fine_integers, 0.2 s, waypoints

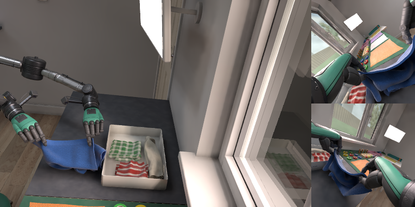R 499 -143 127, 54 -16 -83, 48 -74 46, 0, tips 15 40 123, 19 55 124, 7 45 63, -10 43 56, -22 42 51. L 668 -120 133, 16 -45 -88, -14 87 -47, 0, tips 9 -39 123, 16 -54 124, 7 -45 63, -10 -43 56, -22 -42 51. Base. Camera 797 -1096 808, 9 89 -44, 99 -4 13
49893,-14255,12723,25587,8912,6748,0,1516,3966,12286,1879,5546,12391,671,4472,6282,-1025,4318,5593,-2208,4179,5088,66773,-11951,13275,-2666,29196,-7194,0,902,-3867,12315,1646,-5363,12445,670,-4484,6262,-1006,-4343,5576,-2188,-4209,5101,0,0,0

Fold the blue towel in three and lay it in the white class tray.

49893,-14255,16723,25607,8932,6772,19,1721,5818,11501,1959,3956,11700,673,4445,6289,-1038,4346,5580,-2135,4084,5153,66810,-10951,17275,-3280,29373,-6341,0,1707,-5975,11506,2058,-3457,11561,662,-4457,6330,-1046,-4306,5562,-2124,-4121,5164,22,-7,2
